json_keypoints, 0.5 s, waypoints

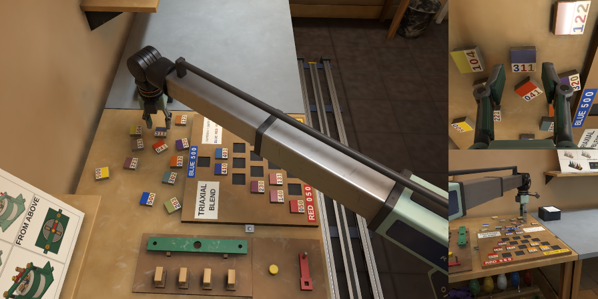R 817 -562 51, 0 0 -100, -100 1 0, 46. Base. Camera 594 131 842, 2 -60 -80, -100 -3 0
{"arm": {"points": [817.3, -561.9, 171.4, 850.1, -562.2, 51.4, 784.1, -561.6, 51.5]}, "base": [0.0, 0.0, 0.000]}

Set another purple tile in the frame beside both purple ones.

{"arm": {"points": [817.2, -561.9, 141.1, 849.9, -562.5, 21.1, 783.9, -561.3, 21.2]}, "base": [0.0, -0.1, 0.000]}
